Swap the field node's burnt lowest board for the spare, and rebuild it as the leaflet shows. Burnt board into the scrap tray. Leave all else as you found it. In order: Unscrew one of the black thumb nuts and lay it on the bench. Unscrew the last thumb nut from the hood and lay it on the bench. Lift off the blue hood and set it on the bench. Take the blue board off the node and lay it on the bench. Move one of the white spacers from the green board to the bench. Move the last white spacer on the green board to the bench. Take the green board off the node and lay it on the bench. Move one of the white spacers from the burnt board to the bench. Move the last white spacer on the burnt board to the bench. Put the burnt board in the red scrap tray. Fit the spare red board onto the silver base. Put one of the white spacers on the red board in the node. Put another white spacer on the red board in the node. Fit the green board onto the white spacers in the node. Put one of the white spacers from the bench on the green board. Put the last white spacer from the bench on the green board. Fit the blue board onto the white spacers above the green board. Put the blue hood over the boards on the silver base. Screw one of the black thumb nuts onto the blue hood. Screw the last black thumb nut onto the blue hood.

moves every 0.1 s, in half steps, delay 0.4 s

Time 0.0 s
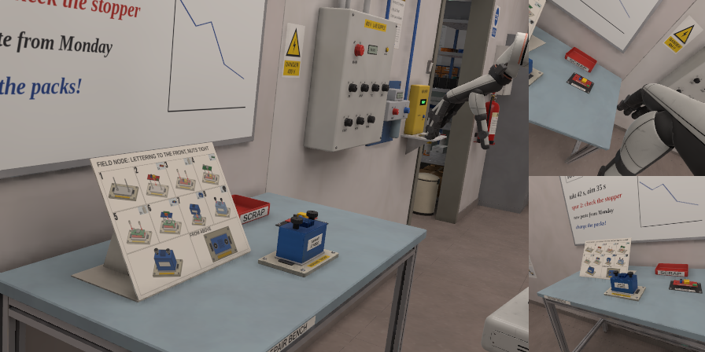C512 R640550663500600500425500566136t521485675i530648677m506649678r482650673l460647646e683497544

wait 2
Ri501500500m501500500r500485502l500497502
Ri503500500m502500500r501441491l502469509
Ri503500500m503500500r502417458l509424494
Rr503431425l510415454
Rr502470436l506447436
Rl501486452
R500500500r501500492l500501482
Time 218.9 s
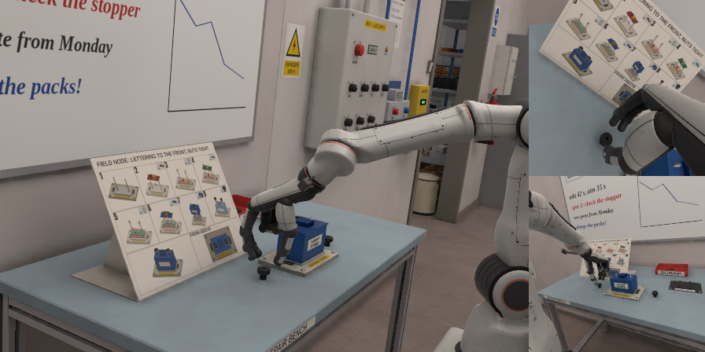C512 R510617568500600500415500552040t521536676i533597678m509597678r486557594l469555584e640526553

hold
hold
R501498502
Rt500503500i500497500m500498500
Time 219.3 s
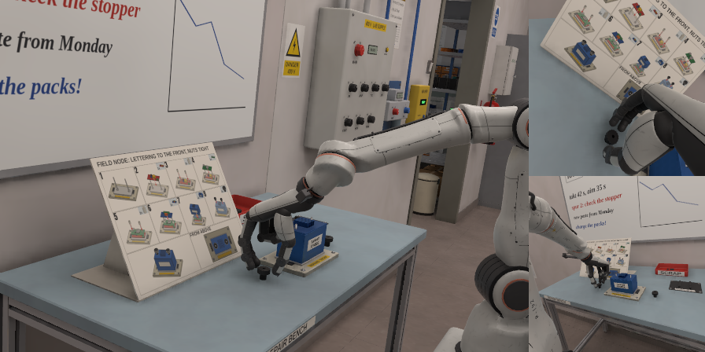C512 R510622568500600500415500552040t521536676i533597678m509597678r486557594l469555584e639526553

Rt500505500i500494500m500496500
Rm500496500
Rt500504500i500494500m500496500
Rt500503500i500494500m500496500
Rt500503500i500494499m500496500
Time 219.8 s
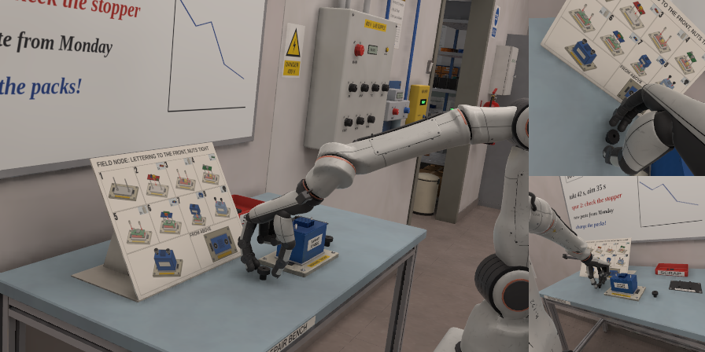C512 R510622568500600500415500552037t521537676i533595678m509596678r486557594l469555584e639526553

Rt500503500i500494499m500496500
Rt500504500i500495500m500496500
Rt500499500i500501500m500496500
Rt500502500i500499500m500499500
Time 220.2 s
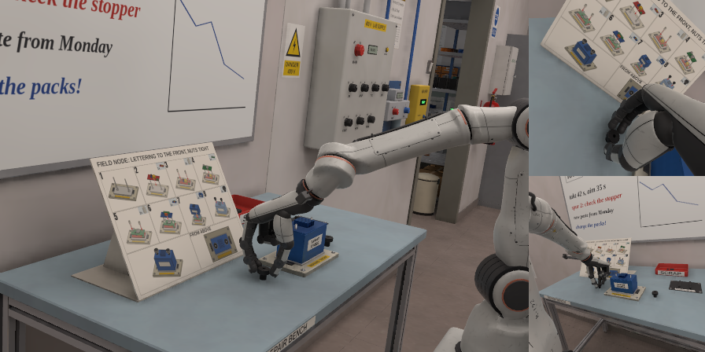C512 R510622568500600500415500552025t521542676i533587678m509590678r486557594l469555584e639526553

Rt501509498i499497499m500498499r500500497l501500498
Rt501513497i499495499m500497498r500500496l501501496
R504496502t501509497r500500496
R507478510t501509497i499495498m500495498r500500496l501501496
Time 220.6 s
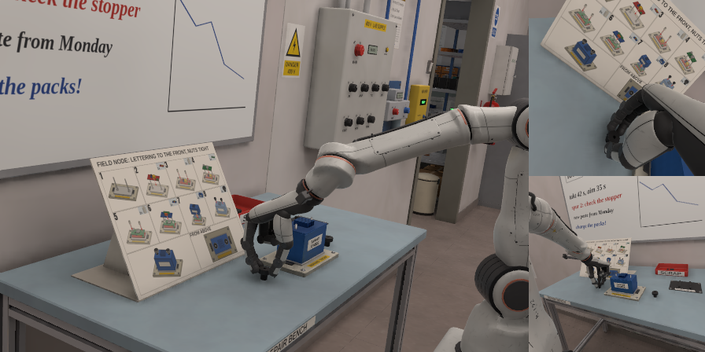C512 R510622568500600500415500552022t521542677i534585678m509587678r486557594l469555584e639526553

R512456518r500500496l501501497
R521438534t501510498r500500496l501501497
R531430549r500501496l500501497
R539430556r500501496l500501497
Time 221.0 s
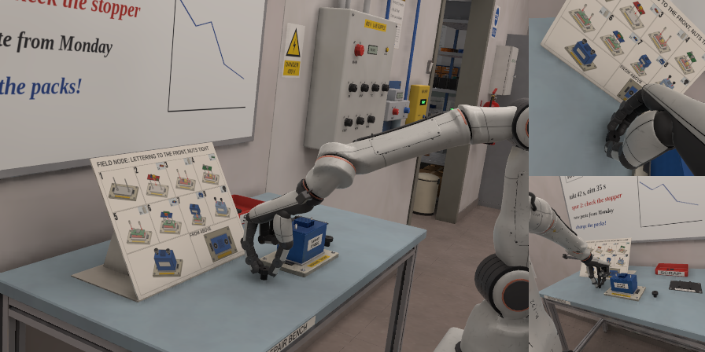C512 R510622568500600500415500552020t521545676i533584678m509588678r486557590l470556580e640526553

R539430560t501512497i499494498m500494498r499501496l500501497
R540432562t501514496i499493498m500494497r499501497l500501497
R539440560r499501497
R538452559r500502498
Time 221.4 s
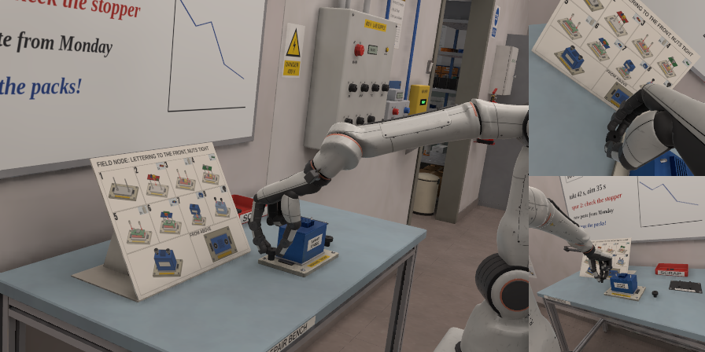C512 R515608576499600500415500552020t521545676i533584678m509587678r486557585l470558576e649526553

R532470551l500500499
R523496533
R512512518r499502499
R506514508
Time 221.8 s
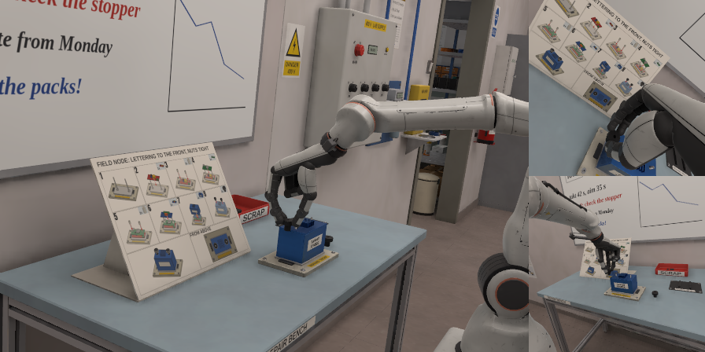C512 R524595589499600500414499552019t521545676i534584678m509587677r486558580l469559573e656527550

hold
hold
hold
R500504500
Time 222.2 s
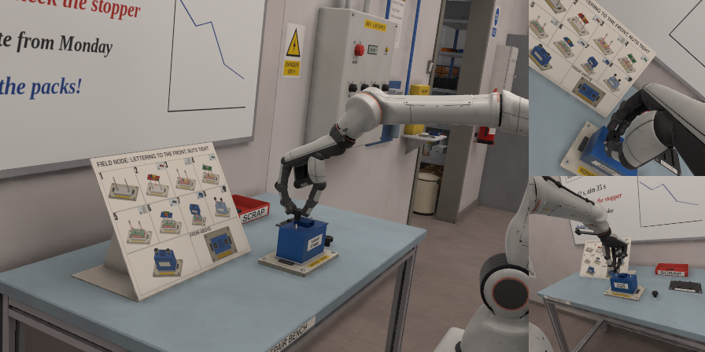C512 R528594596500600500414500552019t521545676i534584678m509588677r486560579l469559572e657527549

R499508498
R500510500
R500508500
R501508502
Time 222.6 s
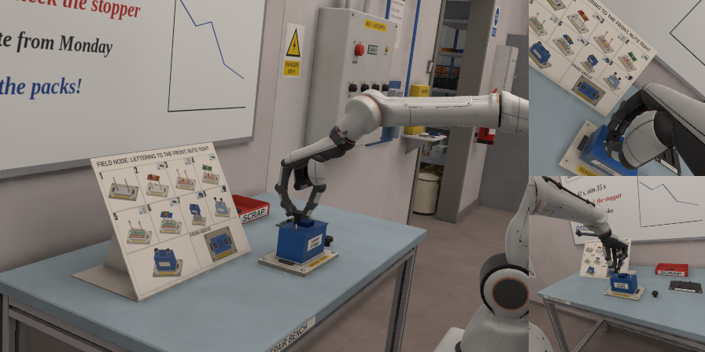C512 R528595596500600500415500552019t521545676i534584678m509588677r485561579l469559572e657527549

R501508502500504500500
R502506499500524500500
R502502499500546500500
R502500499500554500500
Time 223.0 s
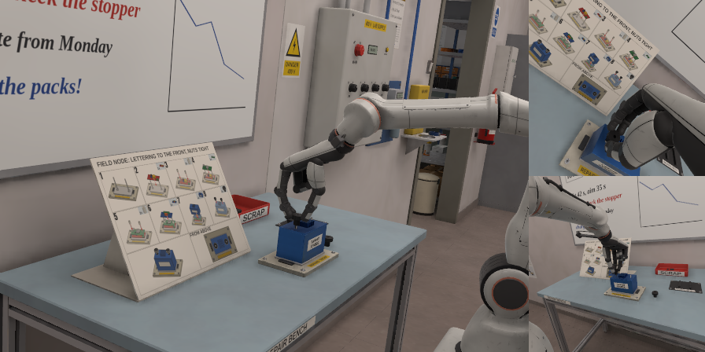C512 R528597596500600500415500552019t521545676i534584678m509588677r485561579l469559572e656527549

R502500499500562500500
R500500500501576497500
R500500500501582497500
R502500499501554497500
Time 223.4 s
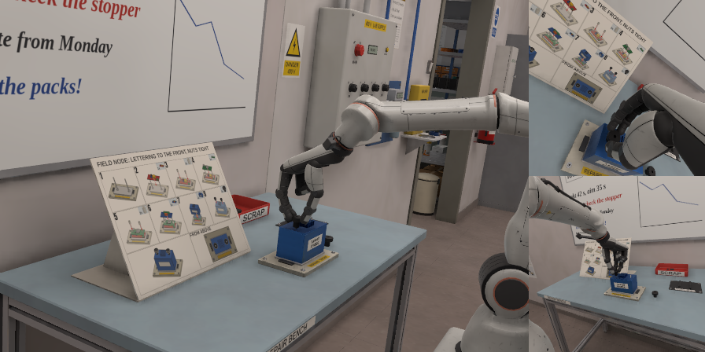C512 R528598596499600500429500570019t520546676i534584678m509588677r485561579l469559572e655527551

hold
Rt503512497m499492498
hold
R503500501t502509498i499495498m499494498
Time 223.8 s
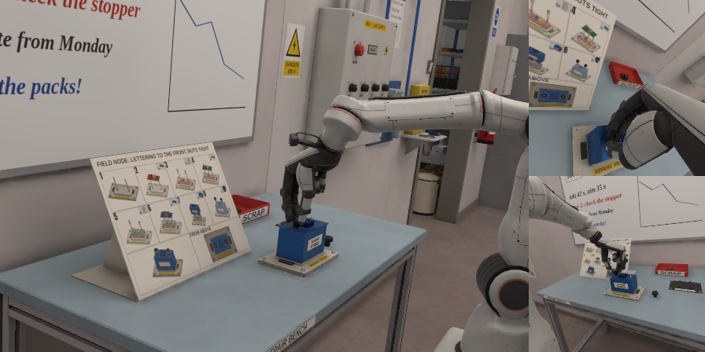C512 R528598596499600500475500597019t520546676i534584678m509588677r485561579l469559572e644526553

R501500502t500503499i500498499m500498499
R502500503t499500500i500501500m501501500
R501498509t500499500i500502500m501502500
R501498512t500499500i500502500m500503500
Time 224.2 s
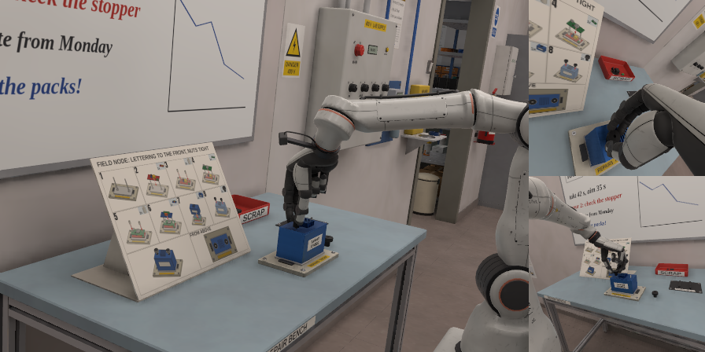C512 R528598596500600500478500598019t521546676i534584678m509588678r485561579l469559572e643526553

R500498514t500499499i500503500m500503500
R494498516500498500500t500497499i500507500m500506500r500499502l500499502
R475498517500484500500t500496499i500511500m500507500
R458498519501470502500t500498499m500505500r500497508l501497507
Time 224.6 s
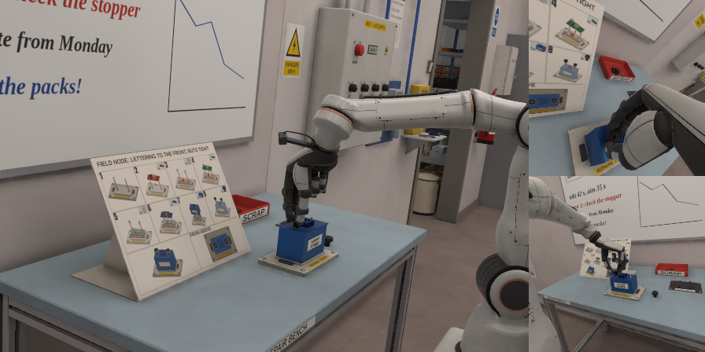C512 R527598597500600500478500598024t521542677i534585678m509589678r485561579l469559572e642526554

R460498530501466502500t502502499r500498506l501499505
R478498542501464502500t501506499l502497505
R502498542499462503500t499508499r500500503l502498504
R525496533499462503500t496508499r500500503l501498504
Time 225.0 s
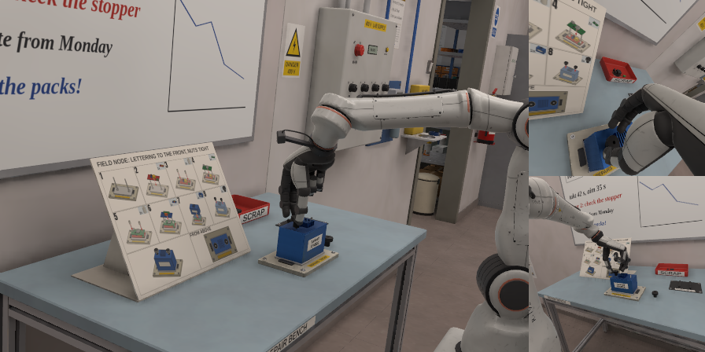C512 R524598599501600499470501595044t520530677i534595678m509596678r486560581l468558574e640526554

R540496512502464503500t489505499r500500503
R541496486502464503500t490498501r500500503l500501502
R530500462501462502500t493494502r500500503
R511498449499464503500t497491502l500501502
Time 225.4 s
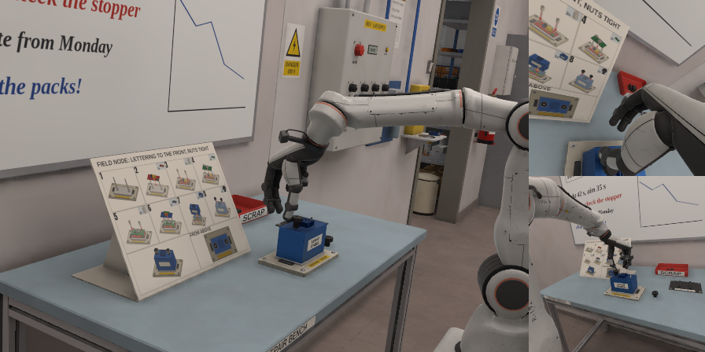C512 R520598606501600499445502584039t531537676i534598678m509597678r486558589l470554581e642526554

R486500449498468501500t502491502r500499502
R466500461498474501500t507493501
R455502485498484501500t510498501l501500500
R454500510t509505500
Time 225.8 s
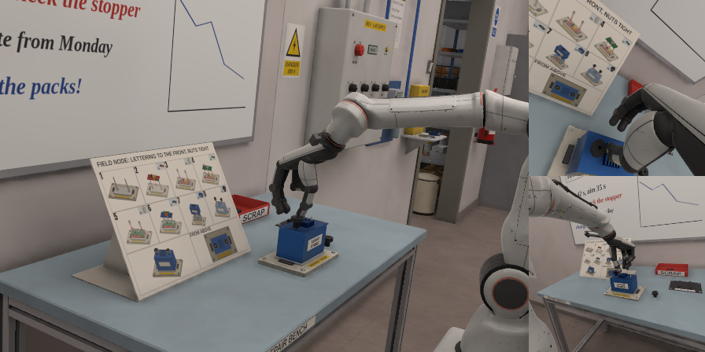C512 R526598603500600501424500565035t514541675i534598678m509597678r486558592l470555584e653526550

R468500532t505510499
R487498548t501512499
R513498547t496510499
R534498539t490507499
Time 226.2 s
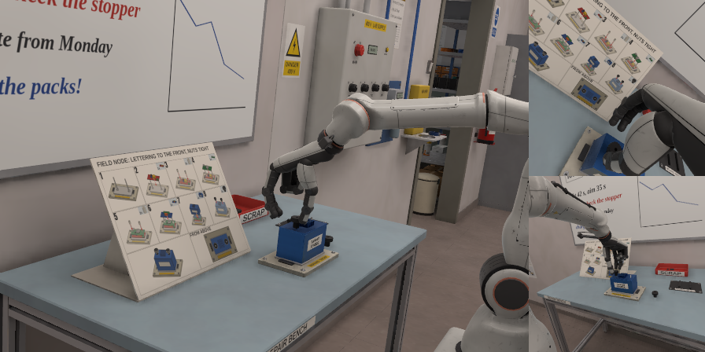C512 R519598596501600500414500552052t521524678i534598678m509597678r486557594l470555585e647526552

R547498516t489500500
R549500490t492496500
R534500469t495491501
R514500457t499489502
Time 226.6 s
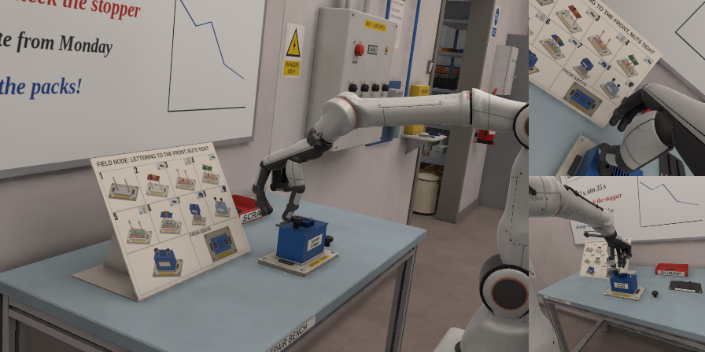C512 R517598604500600500415500552035t528541676i534598678m509597678r486557594l470555585e645526553

R489500456t503490502
R468502464t508493502
R455502487t510499501
R454502515t509505500
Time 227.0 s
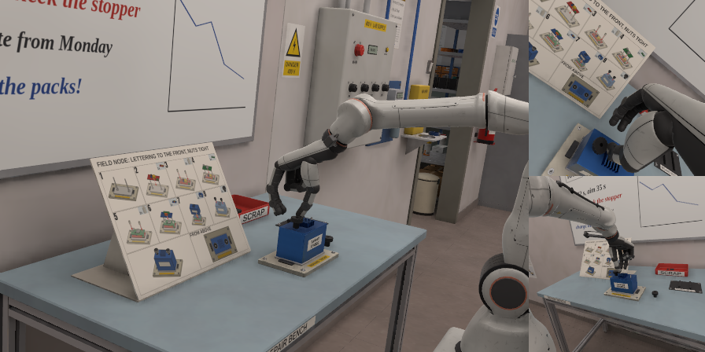C512 R525598601499600500415499552036t514541675i534598678m509597678r486557594l470555585e653527550

R472500536t505509499
R491498547t501511499
R517498546t496510499
R538498537t490507499
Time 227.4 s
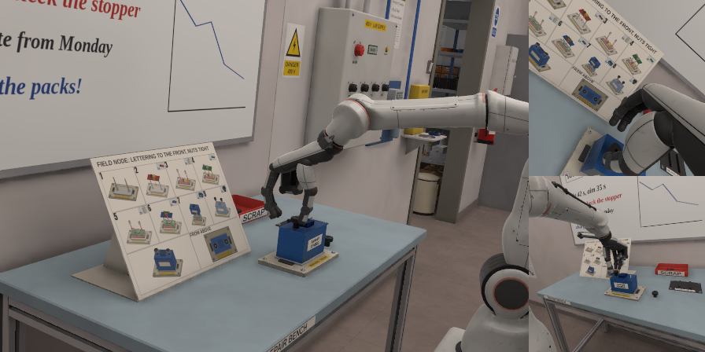C512 R519598596500600500415500552051t522525678i534598678m509597678r486557594l470555585e647526553

R547498512t488500500
R547500487t491494500
R532500466t495489501
R510500454t499488502
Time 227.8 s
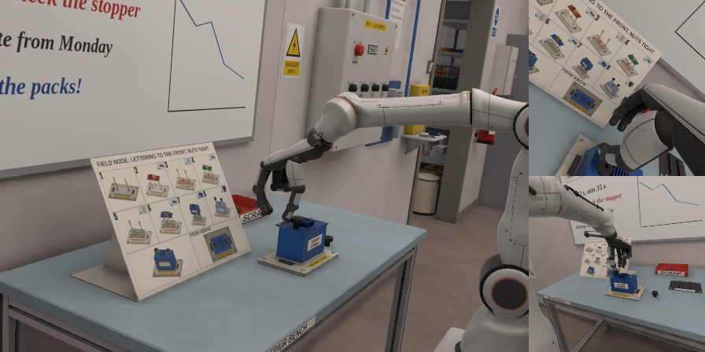C512 R518598604500600500415500552035t529541676i534598678m509597678r486557594l470555585e646526553

R485500457t504490502
R467502469t508494502
R455502492t510500501
R455502516t508505500
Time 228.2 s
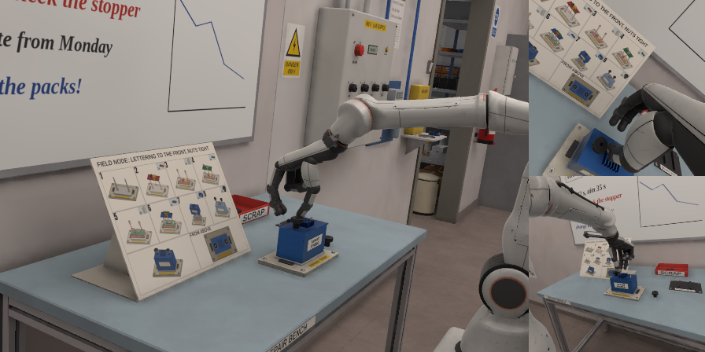C512 R525598601499600500415499552037t514539675i534598678m509597678r486557594l470555585e653527550

R473500538t504509499
R494500548t500511499
R519498545t495510499
R539498536t490506499
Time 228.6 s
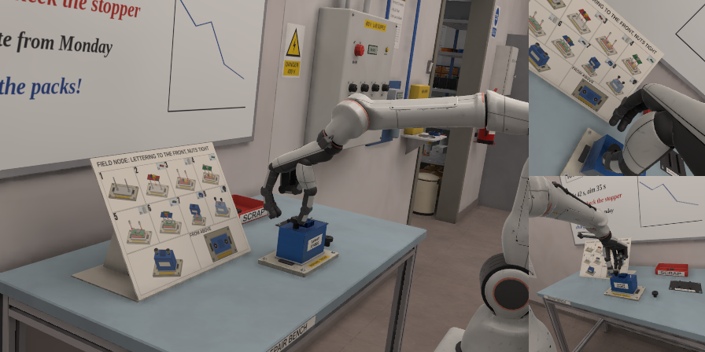C512 R519598596500600500415500552051t522525678i534598678m509597678r486557594l470555585e646526553

R548498510t489499500
R547500484t492494501
R531502464t494490502
R513504455t500488502
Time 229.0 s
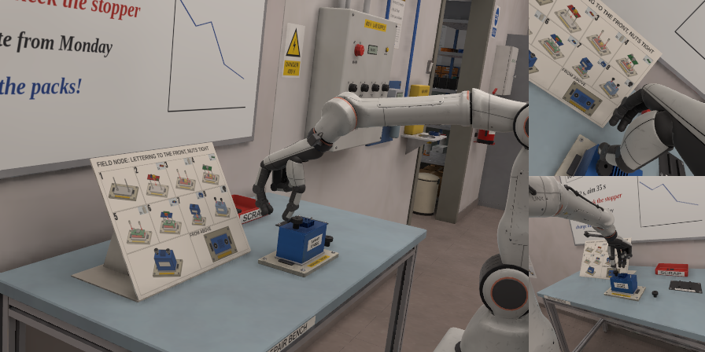C512 R518598604500600500415500552035t527541676i534598678m509597678r486557594l470555585e646526553

R513502462t504490502
R519506475t509490503
R515502490t506497501
Rt502502500
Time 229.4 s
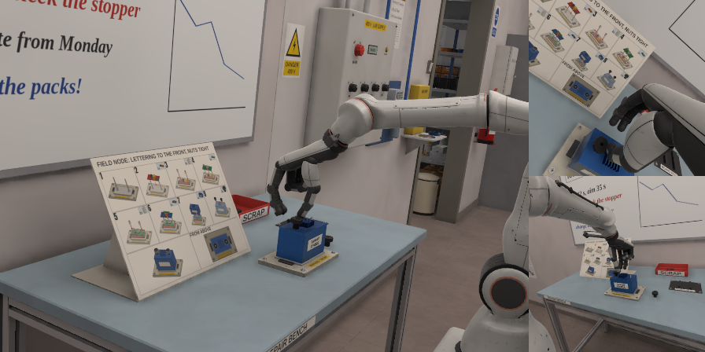C512 R525597601499600500415499552034t513542675i534598678m509597678r486557594l470555585e653527550

Rt501504499
hold
R500498500t500504499i500498500m500498500
Rt500505500i500496500m500495500
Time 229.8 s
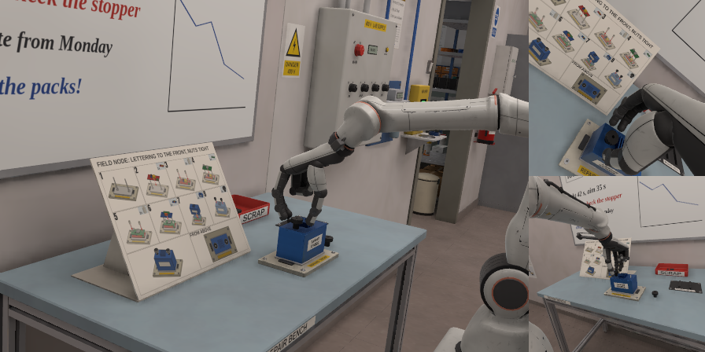C512 R528598596499600500415499552045t521531677i534598678m509597678r486557594l470555585e657527549

hold
Rt500503500i500496500m500495500
Rt500504500i500496500m500495500
Ri500496500m500495500
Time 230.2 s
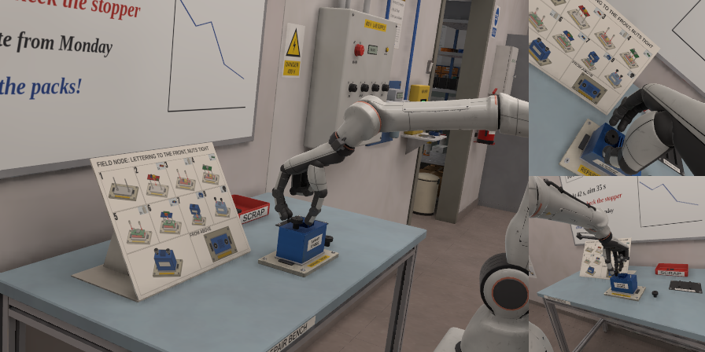C512 R528598596500600500415500552039t522536676i534596678m509596678r486557594l470555585e657527549

Rt499504500i500496500m500495500
Rt499504500i500496500m500495500
Rt500504500i500496500m500501500
Rt500499500i500496500
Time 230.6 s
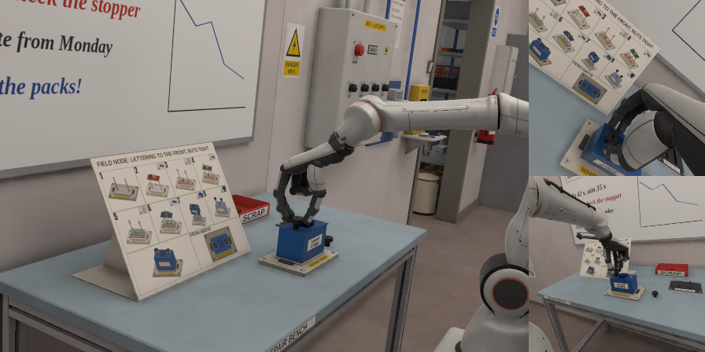C512 R528598596500600500415500552028t522541676i534591678m509589678r486557594l470555585e656527549

Ri500496500m500501499
Rt500504499i499499500m500497499
Rt501511497i499497498m500494498r500501497l500501497
Rt501512497i499497498r500500496l501500496
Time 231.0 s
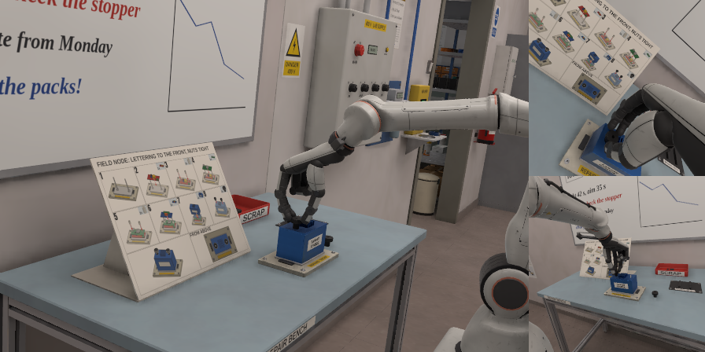C512 R528598596500600500415500552022t521544677i534586678m509588678r486557594l470555585e656527549

R503500501500504500500t501512497i499495498m499494498r500500496l501501496
R503500501500524500500r500500496l501501496
R500500500499544498500r500500496l501501496
R500500500499554498500t501511497i499494498m500494498r500501496
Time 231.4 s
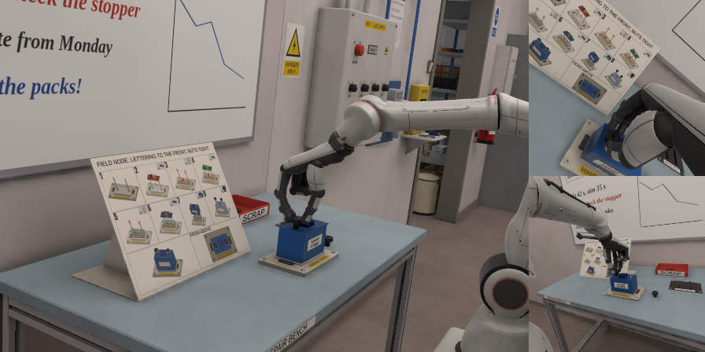C512 R528598596500600500415500552020t522545676i534586677m509587678r486557591l470556582e656527549

R501500502502562499500t503514496i499493498m500492497r500501496l500501497
R501500502502574499500t504516496i498492498m500491497r500501496l500501497
R501500502502584499500t505515496r500501496l500501497
R502500503501590497500t506515496l500501497
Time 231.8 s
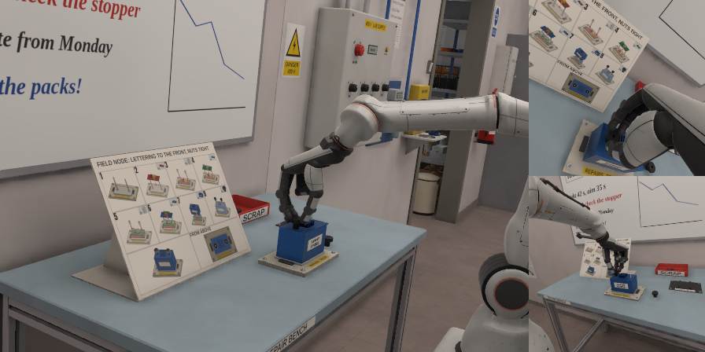C512 R528598596500600499433501574018t519547676i534585677m509587678r486557586l470557578e655527551

R502500503499596496500r499502498
R502502503499600496500
R500508500499596496500t503508498i500498500m500497499r499502499
R499510498497570495500t503506499r500501500l500500501
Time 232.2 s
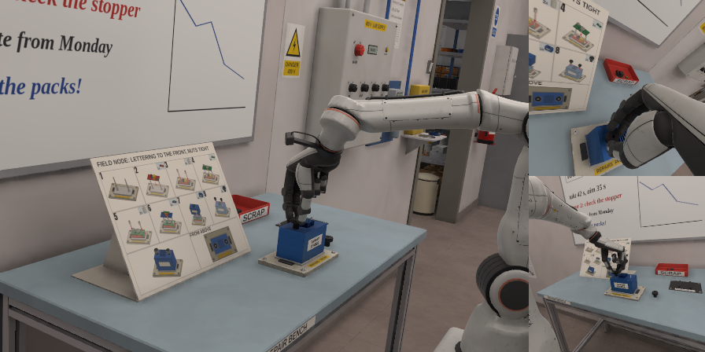C512 R528598596498600500488500599016t518547676i534584677m509586678r486558582l469558574e641526554

R498510501497532495500m500497499
Rt503506498i500499499
Rt503507498m500495498l501500500
Rt504508498
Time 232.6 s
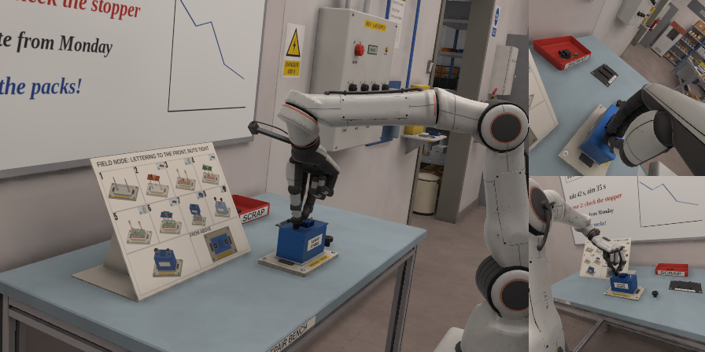C512 R528597596498600501552500585004t519555674i533579676m509583677r486560580l469559573e619530555

Rt503504498i499501500m500497498r500500501l501499501
Rt502494501i500508502m500504500r500498506l500500504
Rt502483502i501516502m500512500l500499506
Rt502480503i501518502m500514501r500498510l501497509
Rt502477503i501513501
